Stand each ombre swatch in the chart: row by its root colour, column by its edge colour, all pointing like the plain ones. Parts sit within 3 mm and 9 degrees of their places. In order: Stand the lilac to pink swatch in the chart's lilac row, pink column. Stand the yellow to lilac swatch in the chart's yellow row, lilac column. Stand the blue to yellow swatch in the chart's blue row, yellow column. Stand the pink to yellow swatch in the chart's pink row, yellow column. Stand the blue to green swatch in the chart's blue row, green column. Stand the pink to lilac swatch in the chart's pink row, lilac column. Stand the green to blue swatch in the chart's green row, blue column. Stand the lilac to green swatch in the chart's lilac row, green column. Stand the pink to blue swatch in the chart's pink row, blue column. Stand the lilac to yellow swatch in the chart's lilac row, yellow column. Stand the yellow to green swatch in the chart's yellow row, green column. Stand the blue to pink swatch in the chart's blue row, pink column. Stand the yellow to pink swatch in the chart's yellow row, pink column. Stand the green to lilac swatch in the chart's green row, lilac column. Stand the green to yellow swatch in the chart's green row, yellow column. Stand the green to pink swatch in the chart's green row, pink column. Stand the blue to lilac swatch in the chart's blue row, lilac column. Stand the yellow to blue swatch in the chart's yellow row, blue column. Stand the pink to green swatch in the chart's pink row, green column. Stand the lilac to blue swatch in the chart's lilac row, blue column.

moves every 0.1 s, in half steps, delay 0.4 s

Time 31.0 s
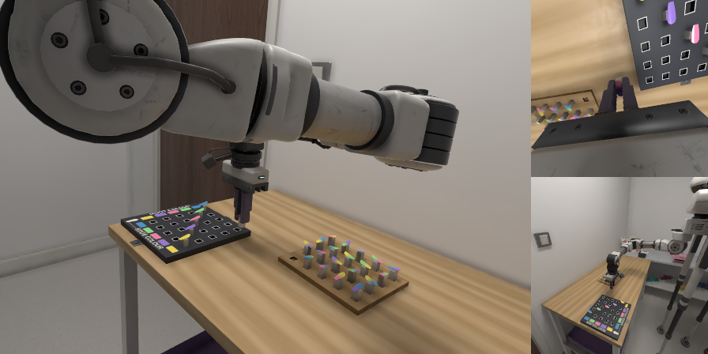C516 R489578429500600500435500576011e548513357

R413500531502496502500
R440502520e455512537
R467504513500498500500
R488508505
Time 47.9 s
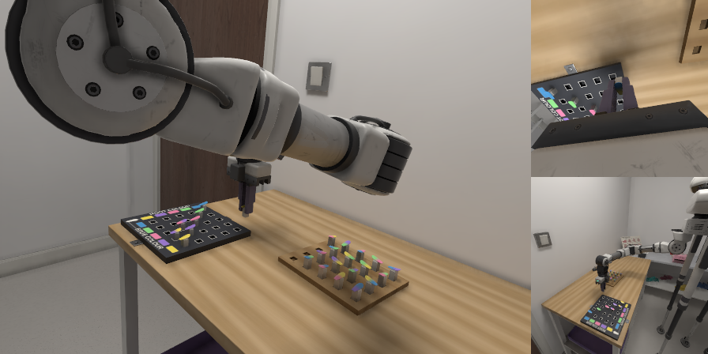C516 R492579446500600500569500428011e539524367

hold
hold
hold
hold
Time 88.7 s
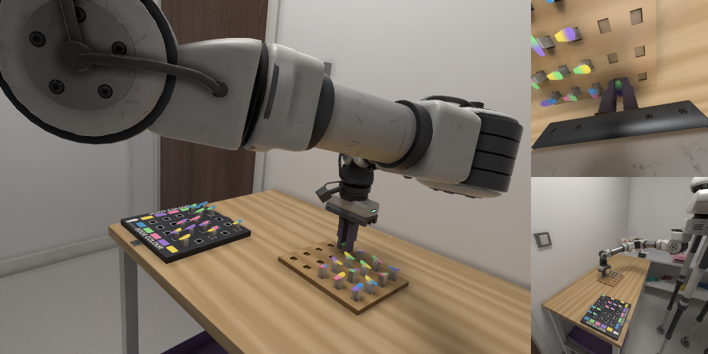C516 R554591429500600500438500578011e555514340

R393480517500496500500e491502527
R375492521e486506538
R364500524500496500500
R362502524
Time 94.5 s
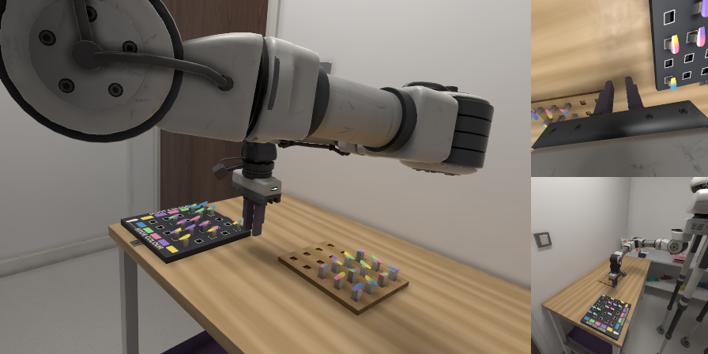C516 R502581419499600500435499576021e554511345

R567506465e503498449
R540510480500502500500e501500470
R517512492
R506510497
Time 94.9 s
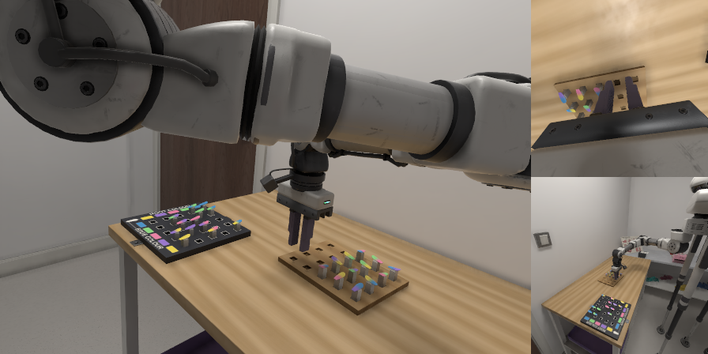C516 R526581406500600500436500577021e559508323

hold
hold
hold
hold
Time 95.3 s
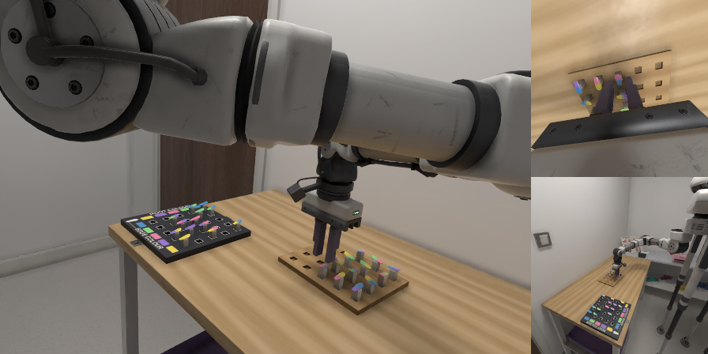C516 R536583401499600500438499578021e560508315

hold
R502522500
R502540500
R502542500
R500530500
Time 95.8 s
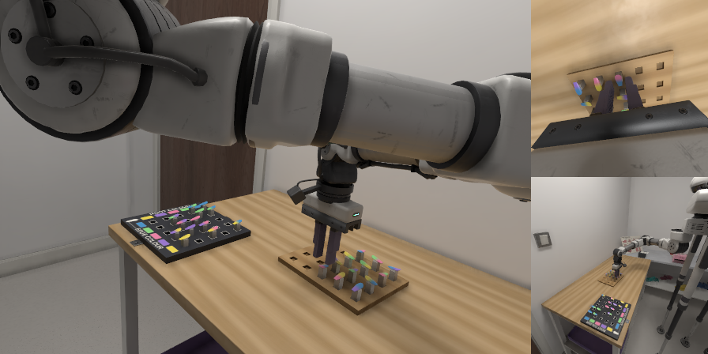C516 R536583401500600500438500578021e560509315

hold
R500506500
hold
R500500500500500500487
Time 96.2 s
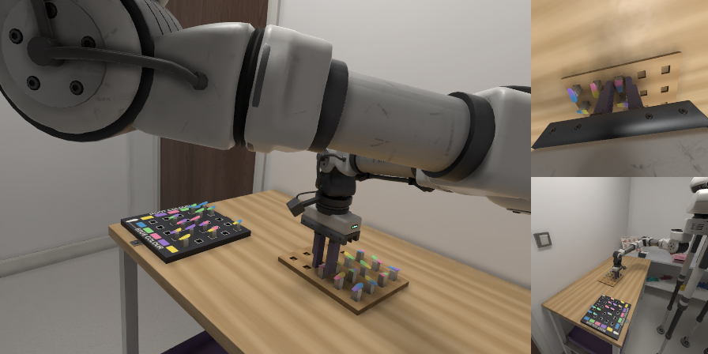C516 R536590401499600500438500578021e559511316

hold
hold
hold
hold
hold
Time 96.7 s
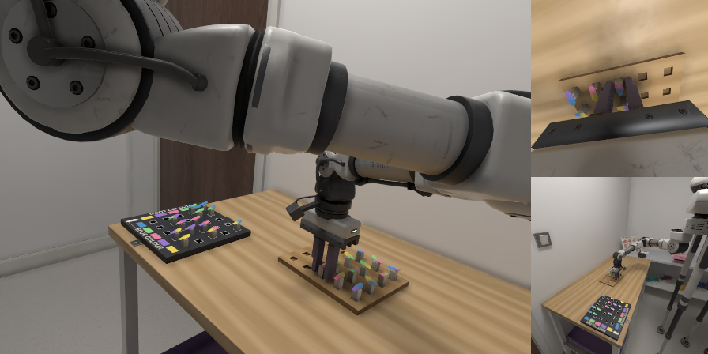C516 R536591401500600500438500578021e559512316

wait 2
R500486500
R498468500500502500500
R494452505500514500500
R485448510500530500500
R460454526500556500500
R438466544500576500500e496508557
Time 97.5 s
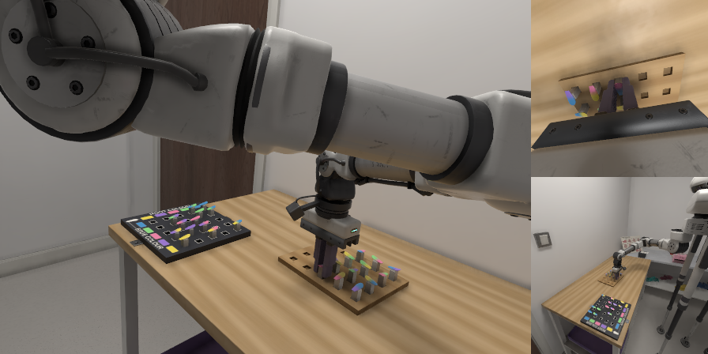C516 R536591401500600500438500578011e559512316

R412482563500592500500e489524586
R397492573500600500500
R387498576500604500500
R387500578502606500500
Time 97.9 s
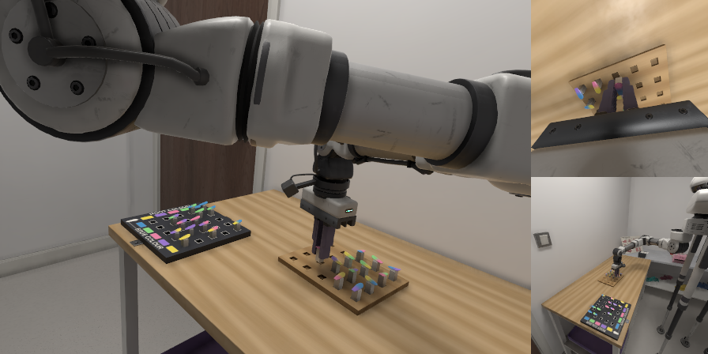C516 R533581403500600500455500589011e560508318

R385500578502606500500
R387500580502606500500
R387500578500604500500
R387500578500604500500e426526606
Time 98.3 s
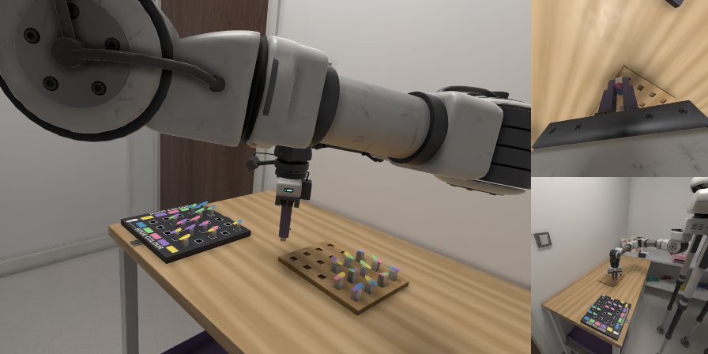C516 R513578417500600500520500598011e556512337

R385498578502606500500e418526601
R387500580502606500500
R387498580502606500500
R389500578502604500500
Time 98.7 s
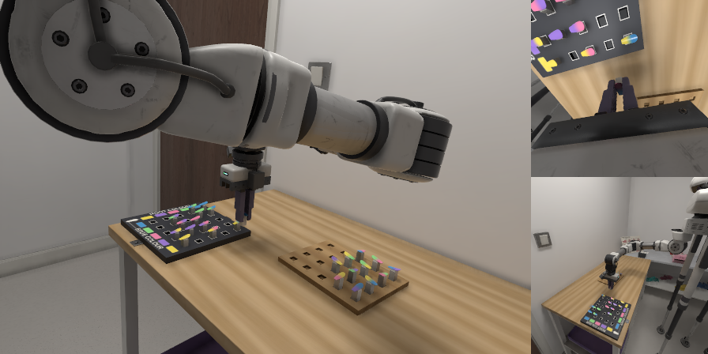C516 R490578433500600500581500559011e545517361

R402502568504598500500
R421506554504590500500
R449516537502568500500
R470526521502544502500
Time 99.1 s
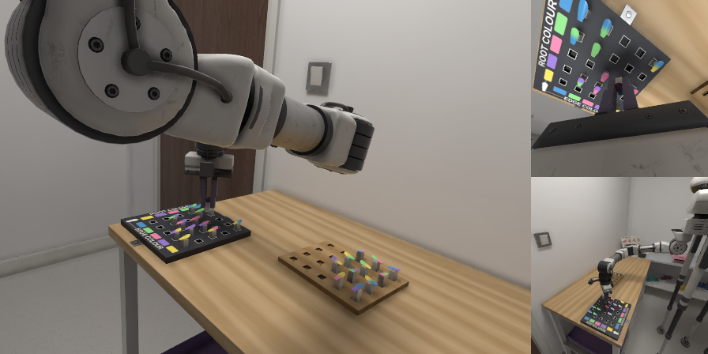C516 R467578448500600499600500490011e527521381

R489534509502522502500
R496532502
R500520502
hold
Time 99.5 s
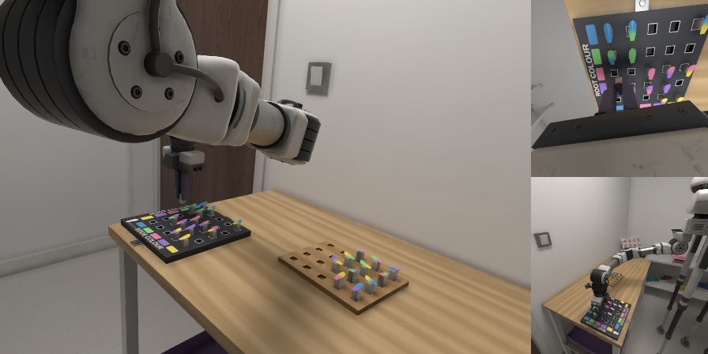C516 R450580459500600499576499435011e510522392

R502500500
hold
hold
hold
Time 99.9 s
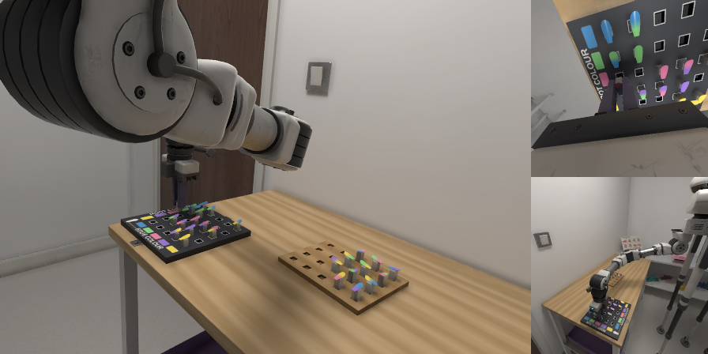C516 R449586461500600500569500428011e508525392

R500510498
R502520496
R502524498
R502518500
R500516500
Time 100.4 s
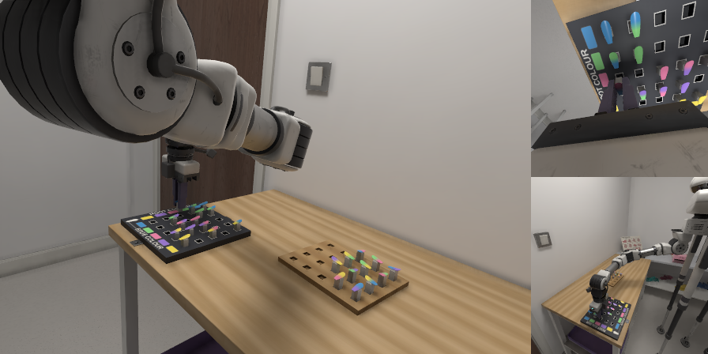C516 R449586461500600500569501428011e508525392

R500516500
R500512500
hold
hold
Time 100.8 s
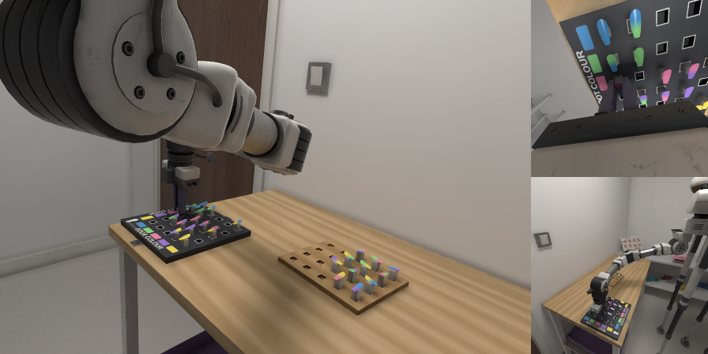C516 R449589460500600500569500428011e508527391

R500502498500500500510
hold
hold
hold
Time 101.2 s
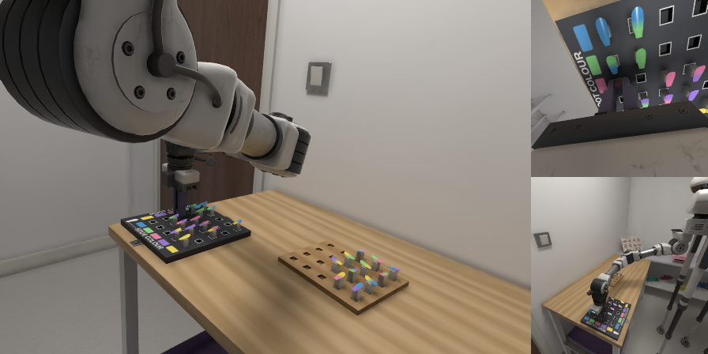C516 R449592460499600500569501428011e508528391

hold
hold
R500478502
R502458500500498498500
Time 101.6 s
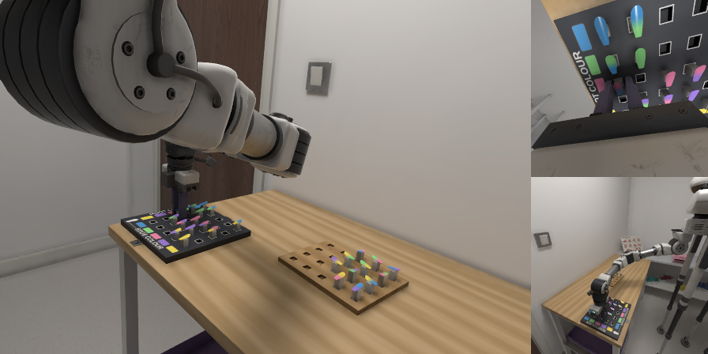C516 R449592460499600500569501428021e508528391

R514450495500492498500
R528458483498484500500
R557470468498472500500e555494470
R580480456500462500500e576500452
R601492444500454500500e590502435
R612498438498452500500e593500424
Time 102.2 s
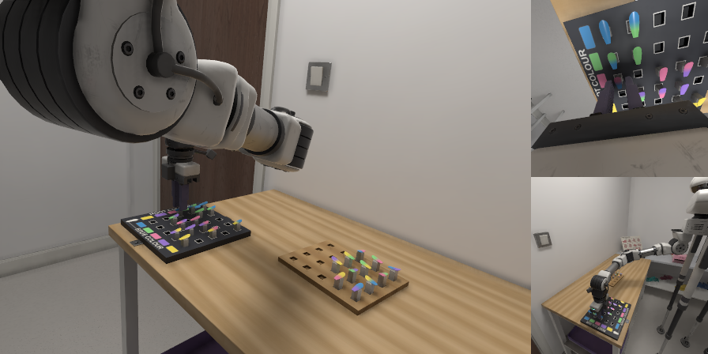C516 R450586460500600500571500429021e509525391

R616500434498450500500
R616502434498450500500
R616500434498450500500
R618500436498452498500
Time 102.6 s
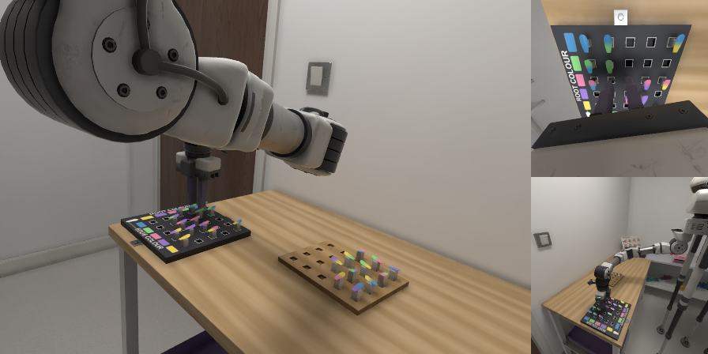C516 R462581453500600501583500445021e523524383

R616500436498452500500
R616502436498450500500e552490402
R616500436498450500500
R616500434500450498500
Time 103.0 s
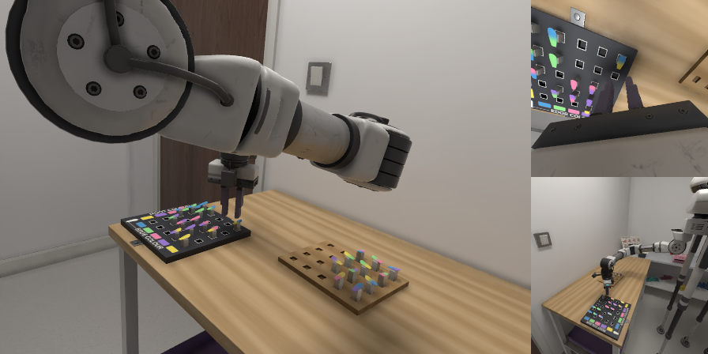C516 R488581439500600500598501481021e541523365

R616500434500450500500
R614500436498450500500
R607502441498452500500
R591502451500456500500e511490429
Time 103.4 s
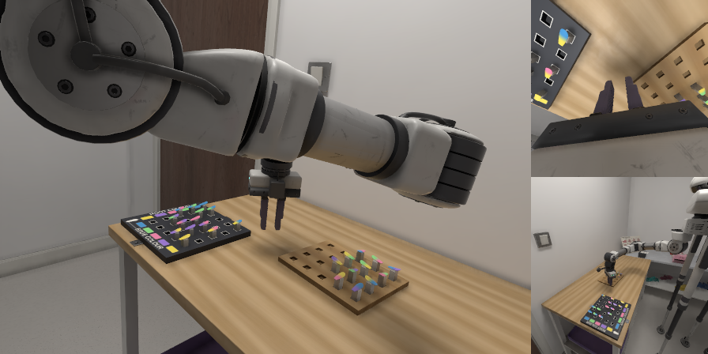C516 R512581426500600500599500515021e552520345

R567506465500468500500e505498451
R540510478500478500500
R517512490
R506510497
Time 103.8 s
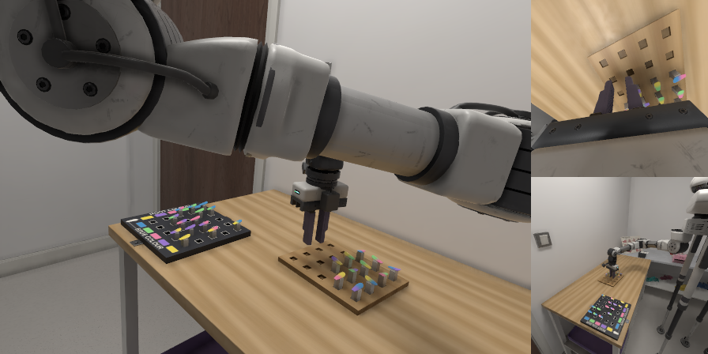C516 R535581413500600500588500548021e558515326

hold
R498502500
hold
hold
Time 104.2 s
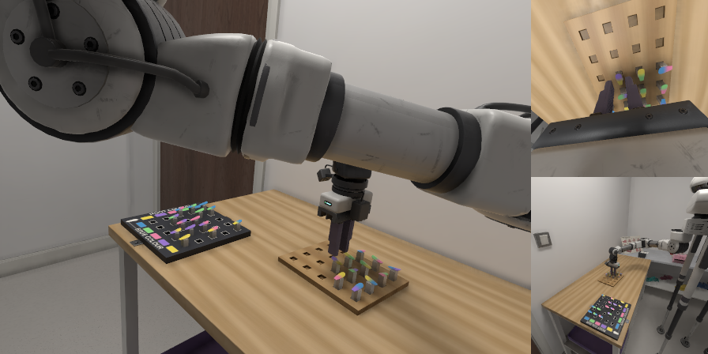C516 R544583408499600501578500562021e559515318

hold
R500520500
R500540498
R500544498
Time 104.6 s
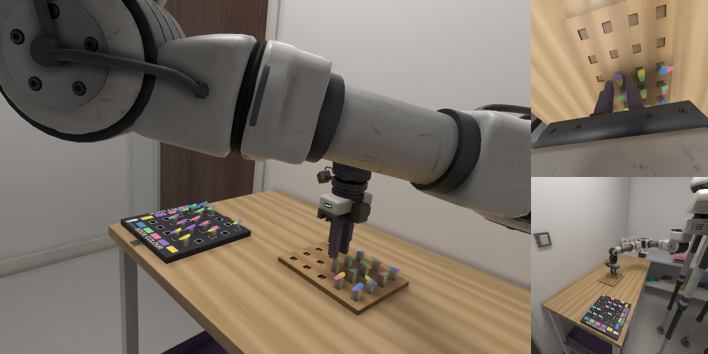C516 R544583408500600500578500562021e559516318

R500530498
R500514500
hold
hold
R500500500500500500487
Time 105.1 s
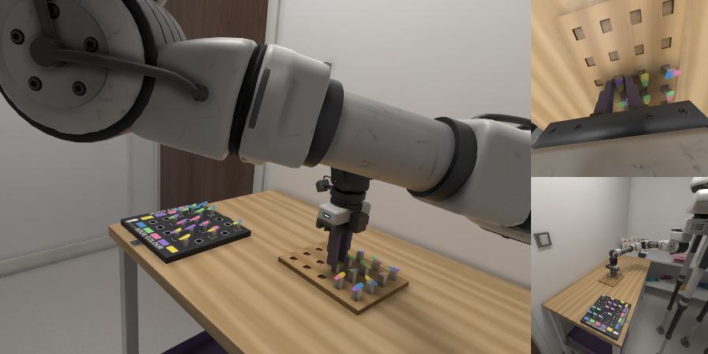C516 R544589407499600500578500562021e558518318

hold
hold
hold
hold
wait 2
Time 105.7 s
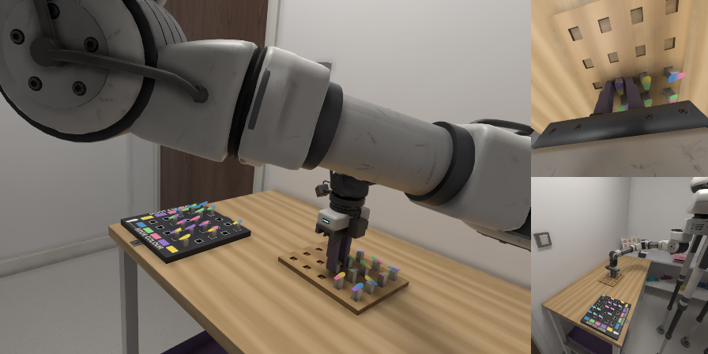C516 R544591408500600500579500562021e558519318

hold
R500486500
R498468500
R492452503500508500500
R481448506500520500500
R455456513498536500500
R428466519500548500500e496504537
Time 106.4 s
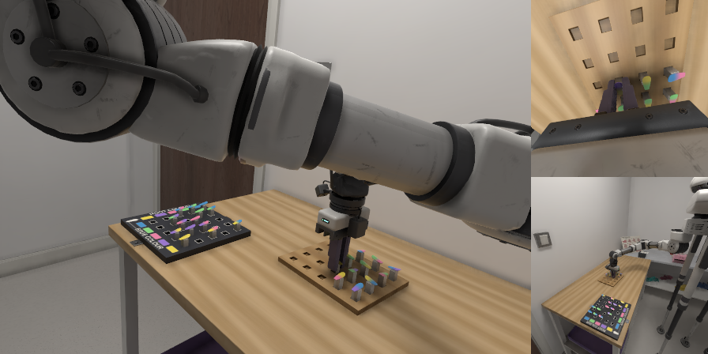C516 R544590408499600500578500562011e558519318

R396482525500558500500e491518551
R376492531500564500500e487524566
R367498534500566500500e480526580
R365500534500568500500
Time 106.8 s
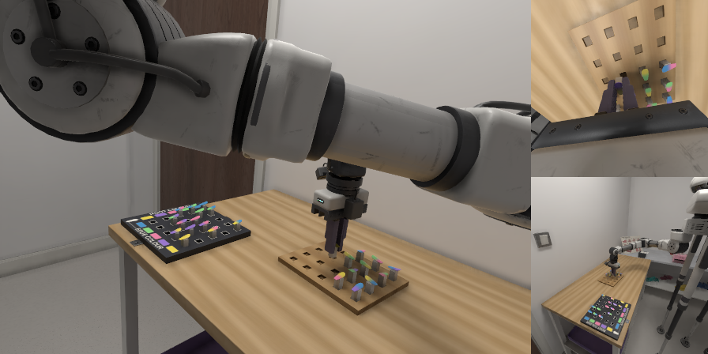C516 R540581409500600500586500551011e559515320

R365500534500568500500
R367500534500568500500
R367500534502566500500
R369500533502566500500
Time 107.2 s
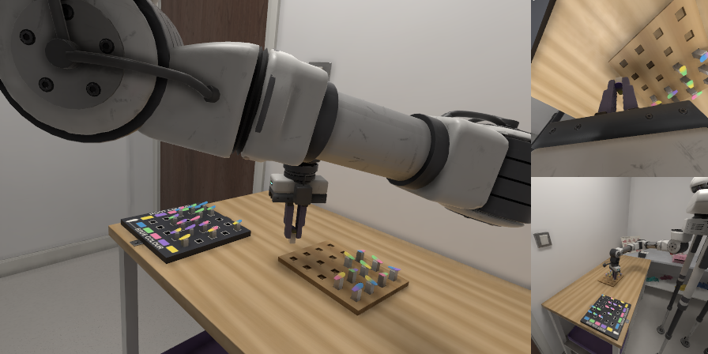C516 R517578414500600500599500511011e556519332

R384502530502562502500
R406508524500558502500
R439518516500544500500
R465526510500528500500
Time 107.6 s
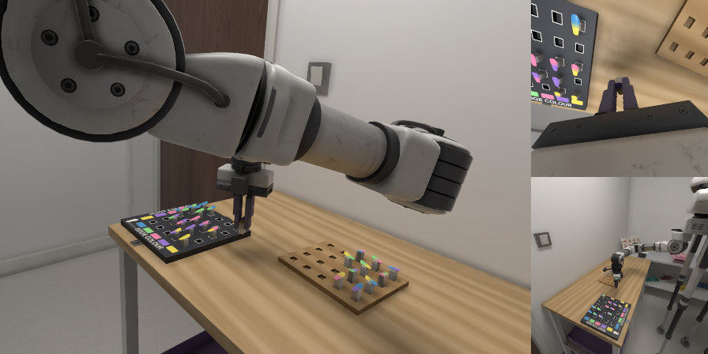C516 R490578421500600500594500465011e548524352

R486532503500514500500e488526501
R496532500
R500522500
hold
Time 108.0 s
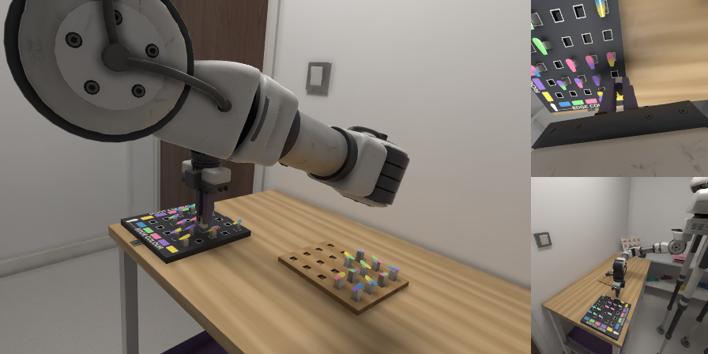C516 R470580426500600500574500432011e538529366

hold
hold
hold
R500506502
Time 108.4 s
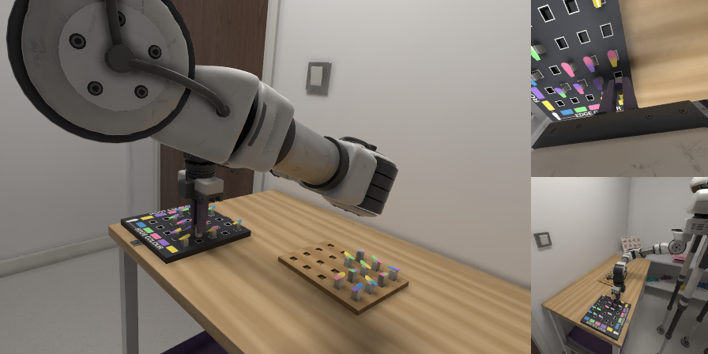C516 R468586426500600499569500428011e536532366

R502514504
R502520502
R502520500
R500518500
R500516500
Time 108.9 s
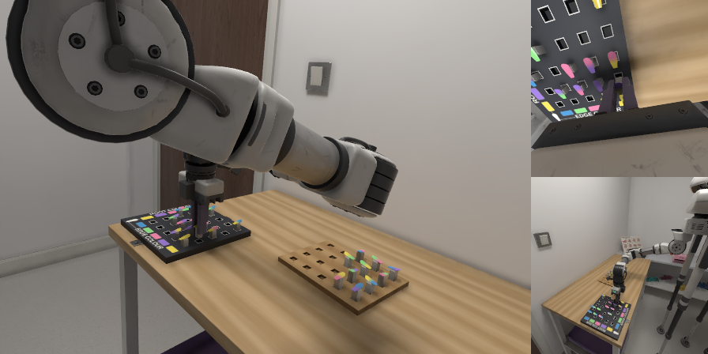C516 R468587427500600500569500428011e536533366

hold
R500504500
hold
hold
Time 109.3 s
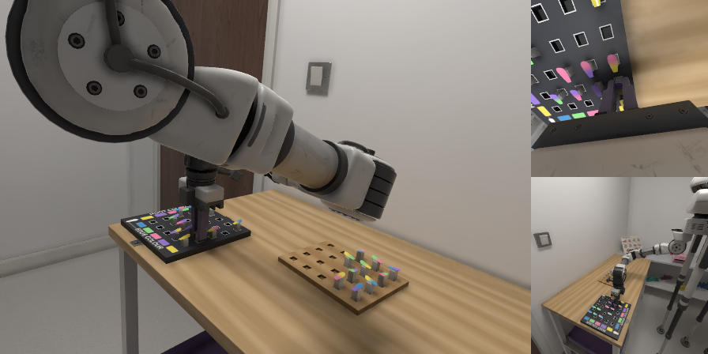C516 R469590427500600500569500428011e535534366

R500500500500500500510
hold
hold
hold
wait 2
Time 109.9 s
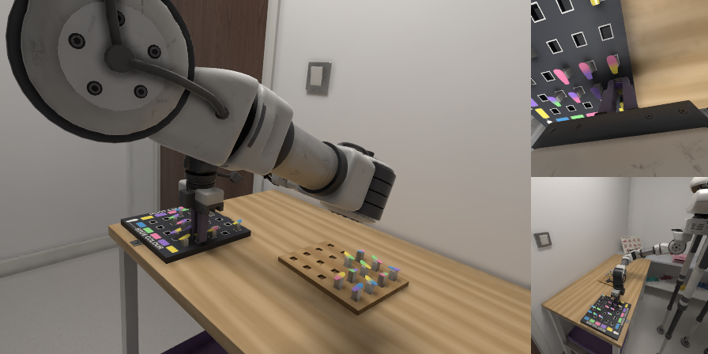C516 R469591427500600500569500428011e535535365

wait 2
R500480500
R502462500500498500500
R514454499500490500500
R532462495500478500500
R563470490500462500500
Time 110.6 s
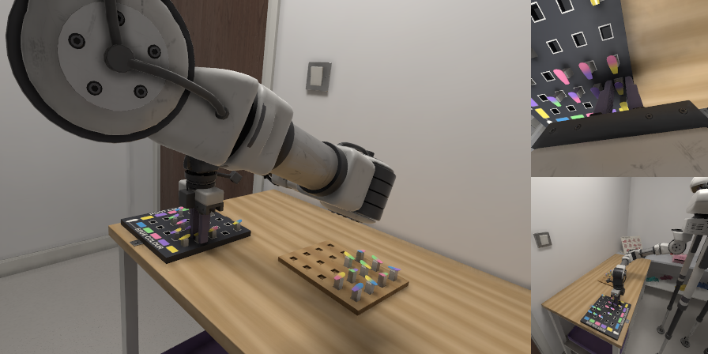C516 R469591427500600500569500428021e535535365

R591480485500450500500
R619490482500442500500
R631496481498436500500e554472416
R638500478498434500500e547476413
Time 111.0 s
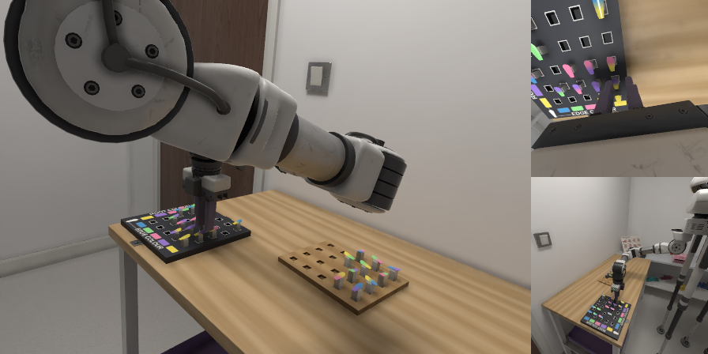C516 R473583426500600500576500435021e538530365

R638502478498434500500e541474413
R640502478500436500500e534470420
R638500478500436500500e527472427
R638500478500434498500e521474434
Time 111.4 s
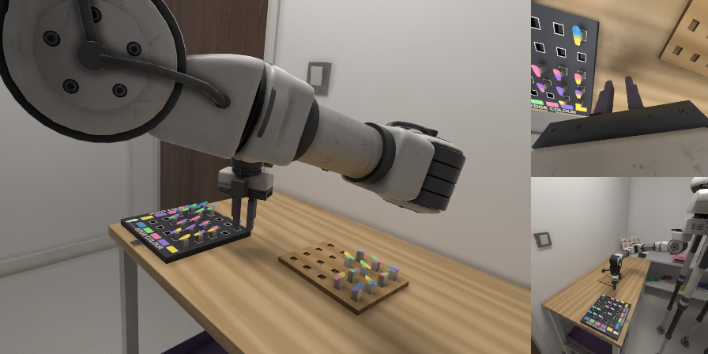C516 R497581423500600500596500472021e548524351

R637500480500434498500e515476448
R625500481500436500500
R607502483500442500500
R575506488500456500500
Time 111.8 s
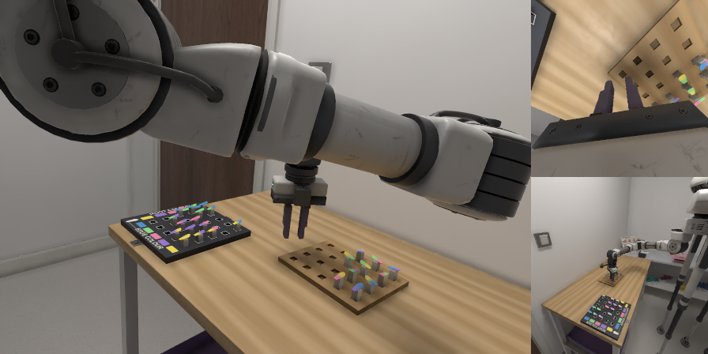C516 R525581418499600500599501516021e556519335

R544510494500472498500
R518510498500486498500
R506510499
hold
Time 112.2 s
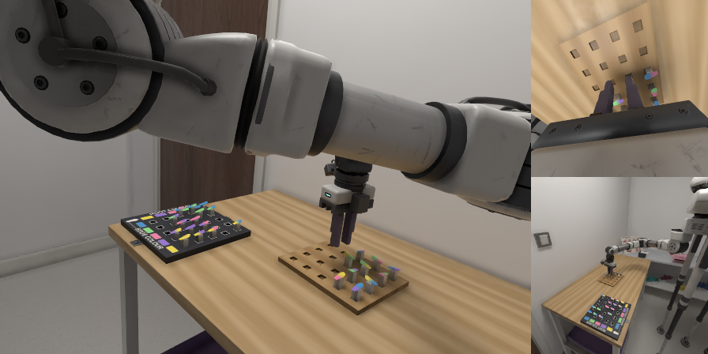C516 R549581415499600500584500555021e558514325

hold
hold
hold
hold
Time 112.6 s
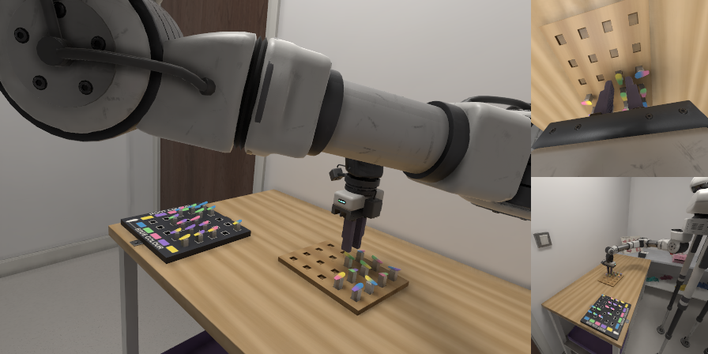C516 R553583414500600500578500562021e558514324

R500522500
R500542500
R500544500
R500530500
hold
R500506500
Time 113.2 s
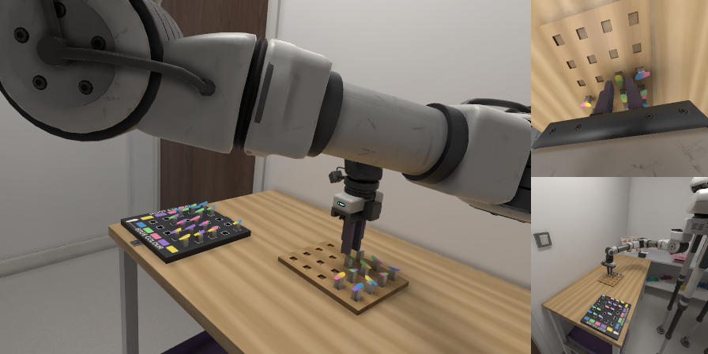C516 R552586414500600500578500562021e558515324

hold
R500500500500500500487
R498500500
hold
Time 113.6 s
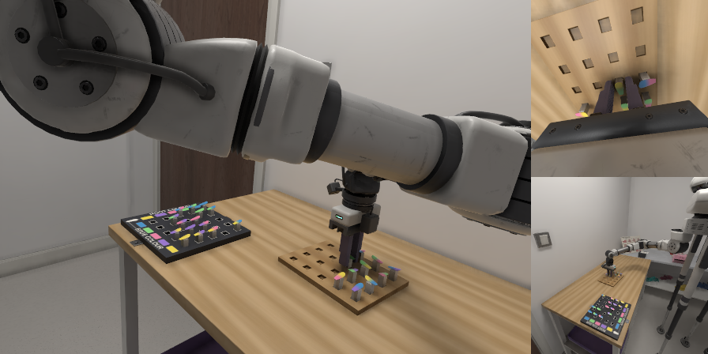C516 R552591414500600500578500562021e558518325

hold
hold
hold
hold
hold
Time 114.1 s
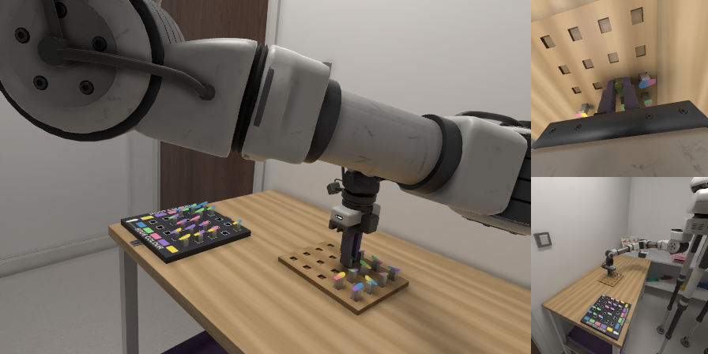C516 R552591414500600500578500562012e557518325

R500484500
R500468500
R494454501500506500500
R482450504500514500500
R455454513500524500500
R428464519500532500500e496502524
R400480524500540500500e492510541
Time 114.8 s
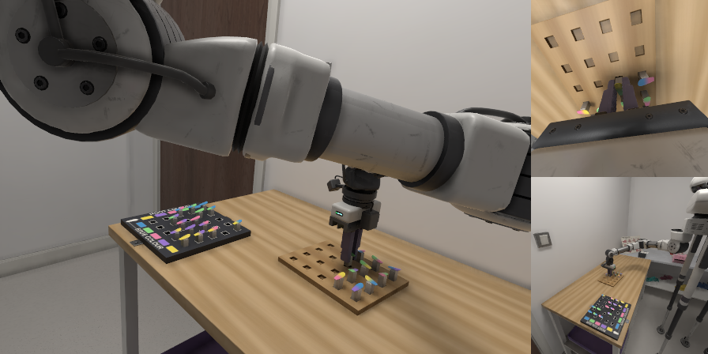C516 R552588414500600500578500562011e558516324

R382492528500544502500
R374498531500544502500
R374500531500544500500
R374500531500544500500
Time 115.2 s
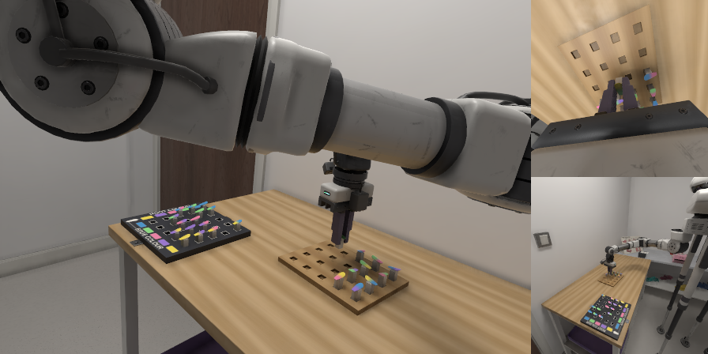C516 R544579416500600500587500550011e558513327

R374500531500546500500
R374500531500546502500
R374500531502546502500e456524581
R374500531502546500500e448524584
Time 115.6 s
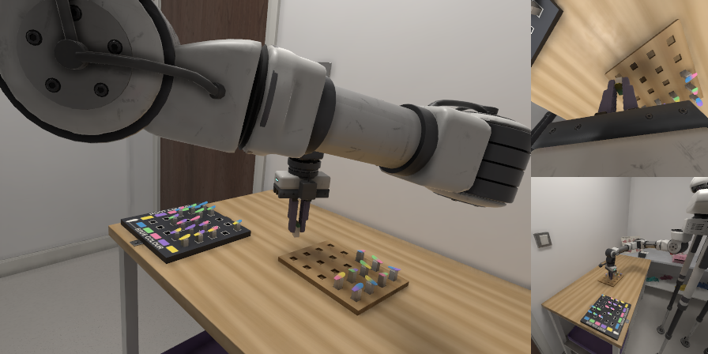C516 R520578422500600500598500521011e555516339

R374500531500546500500e440522586
R375500533500544500500
R374500531502544502500
R374500531502546500500
